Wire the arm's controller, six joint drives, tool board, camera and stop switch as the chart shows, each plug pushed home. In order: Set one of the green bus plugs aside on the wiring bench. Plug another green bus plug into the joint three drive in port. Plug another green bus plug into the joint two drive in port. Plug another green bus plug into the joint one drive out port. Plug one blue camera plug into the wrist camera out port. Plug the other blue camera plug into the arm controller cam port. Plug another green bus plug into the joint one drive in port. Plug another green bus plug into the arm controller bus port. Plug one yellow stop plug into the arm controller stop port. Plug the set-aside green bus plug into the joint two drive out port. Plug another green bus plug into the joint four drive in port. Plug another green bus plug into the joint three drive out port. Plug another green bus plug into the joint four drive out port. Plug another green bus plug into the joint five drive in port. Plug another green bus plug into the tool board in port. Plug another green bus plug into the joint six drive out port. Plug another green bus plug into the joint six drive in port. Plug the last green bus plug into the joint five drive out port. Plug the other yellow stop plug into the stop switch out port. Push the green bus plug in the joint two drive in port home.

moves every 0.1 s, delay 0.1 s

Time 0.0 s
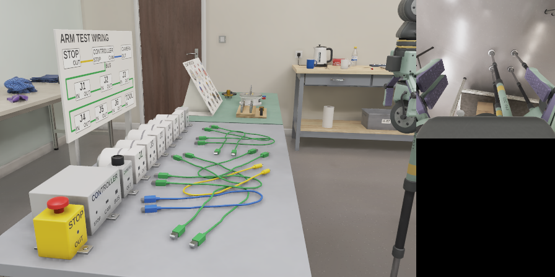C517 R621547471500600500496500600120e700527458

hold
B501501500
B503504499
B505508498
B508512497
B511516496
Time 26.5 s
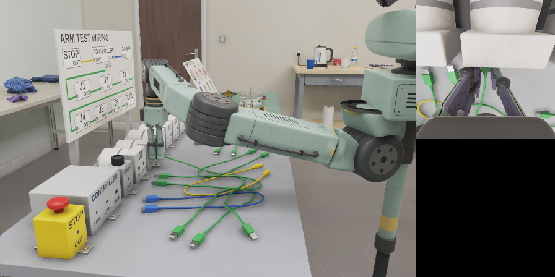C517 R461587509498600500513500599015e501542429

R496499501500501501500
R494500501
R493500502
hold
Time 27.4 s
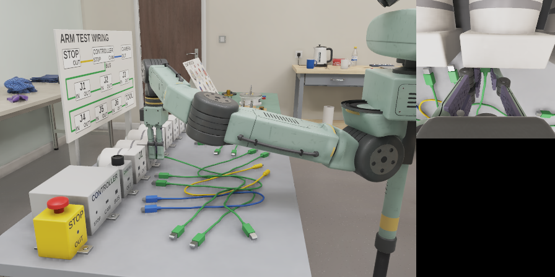C517 R461587509499600499514501599015e501542430

R500500500
R501500500
hold
R501499500
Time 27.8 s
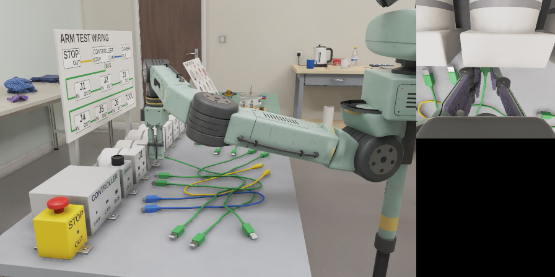C517 R461587509497600500514500599015e501542428

hold
hold
R501499500500500500515
hold
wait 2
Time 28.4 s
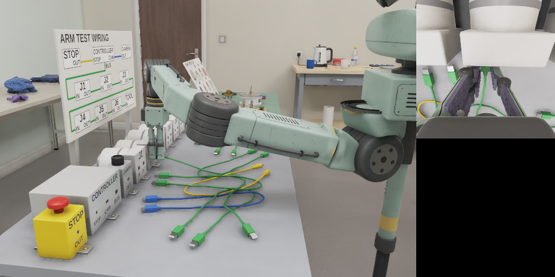C517 R461587509497600500514500599019e501542428

hold
hold
R502495500
R506486499e503490498
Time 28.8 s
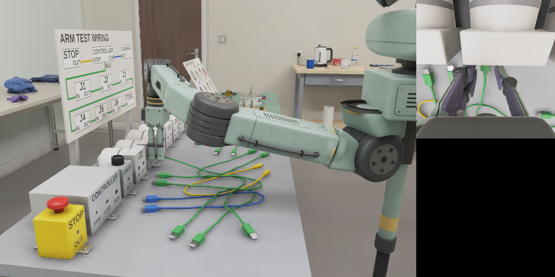C517 R461587509497600500514500599030e502542428

R514480494e505487491
R524479485500499499500e507487481
R524488474500498498500
R514500464500497498500
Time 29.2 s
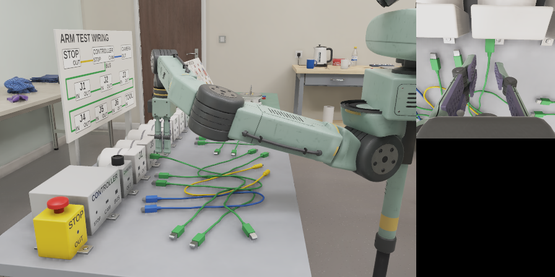C517 R469579505497600501513500599030e503538424

R504509463500496497500
R499511469
R498507481e505501485
R499504491499499499500e503499493
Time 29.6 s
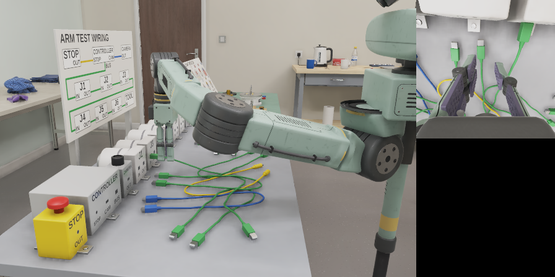C517 R470582491500600501509499600030e507540410

hold
hold
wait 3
R499500500
hold
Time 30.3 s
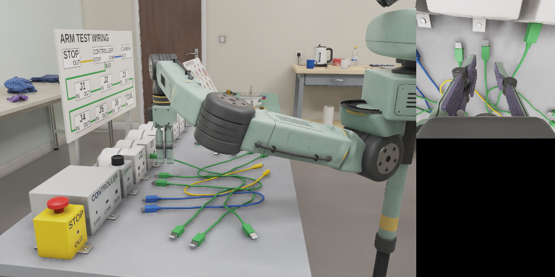C517 R470583490500600500508500600030e507540410

hold
hold
R500508500
R500517500
R500524500
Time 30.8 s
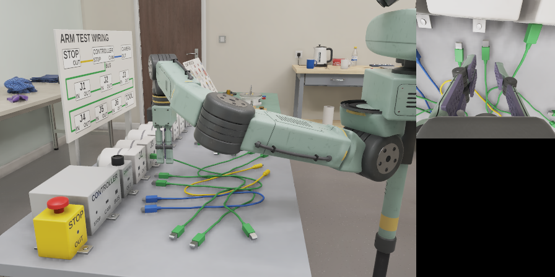C517 R470585490500600500508500600030e507542409

R500525500
R500522500
R500516500
R500508500
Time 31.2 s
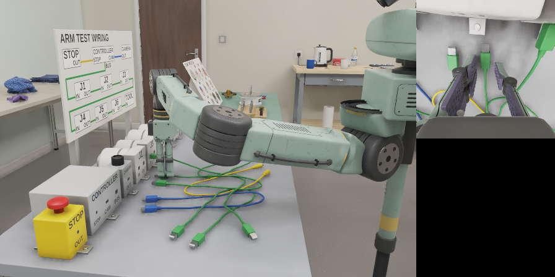C517 R470593490500600500508500600030e506546408

hold
hold
R500499500500500500470
Re501497499
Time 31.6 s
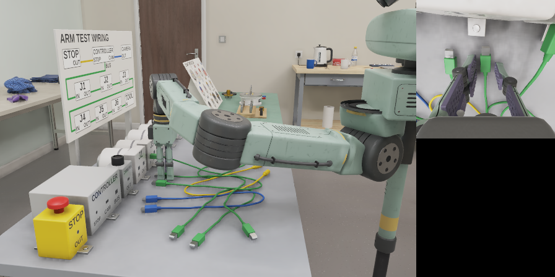C517 R470595490500600500508500600030e506547408

hold
hold
R500501500
hold
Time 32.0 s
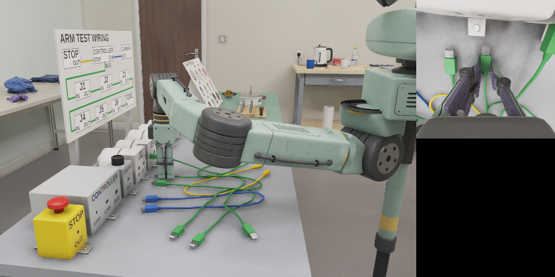C517 R470595490500600500508500600016e506546408

hold
hold
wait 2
R501492501
R505484503
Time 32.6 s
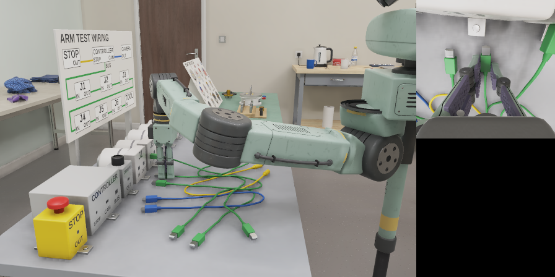C517 R470595490500600500508500600015e506546408

R516476510
R526474517500501500500e501483509
R531476526500502500500e499482516
R530480535500502500500e496485525
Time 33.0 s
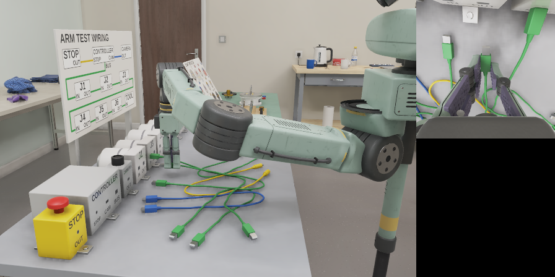C517 R477586495500600500509500600015e506540412

R523488544500502500500e493490536
R514494550e492493544
R506500553500502500500e492497549
R500503553501502500500e493501550
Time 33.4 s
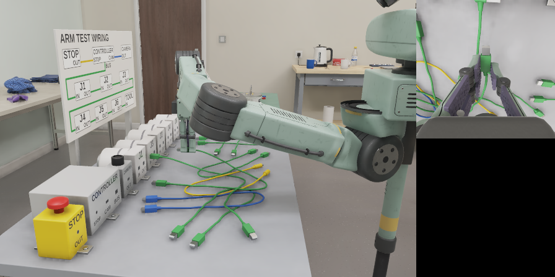C517 R485581511500600500511500599015e504537424

R488508546e496504544
R478512538501501500500
R471512523
R470510512501501501500
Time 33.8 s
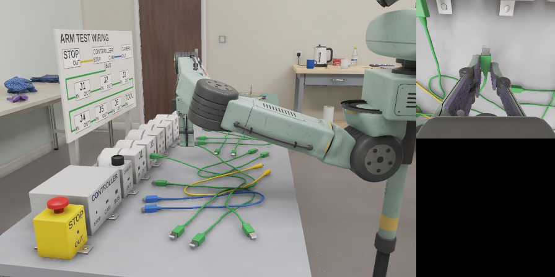C517 R482584530501600499513500599015e502538443

R474507504
R481504502
hold
R497501499
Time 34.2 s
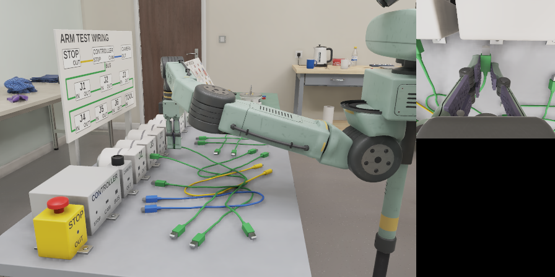C517 R471587533501600500514500599015e501541450

R499500499
hold
hold
hold
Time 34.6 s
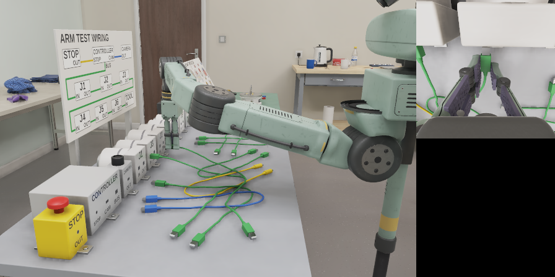C517 R471587533500600500514500599015e501541450

R497500501500500501500
R495500501
R494500501
R494500501
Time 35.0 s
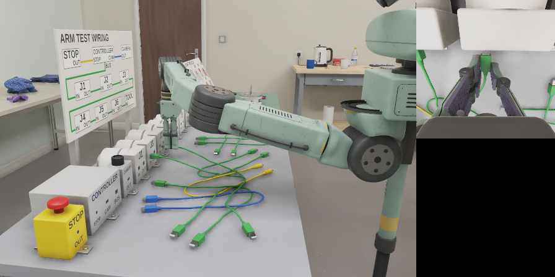C517 R469587534499600500514500599015e501541450

R493500502
R493500502
R492501501
R489501502
